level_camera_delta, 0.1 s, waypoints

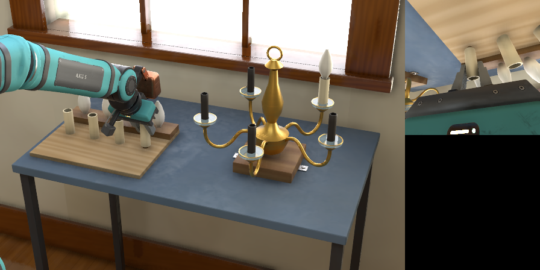R -159 846 1532, 24 83 51, -91 0 42, 25. Base. Camera 912, -1 49 87, 100 1 0

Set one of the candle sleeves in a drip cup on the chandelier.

R502463501500500499495 B500500500
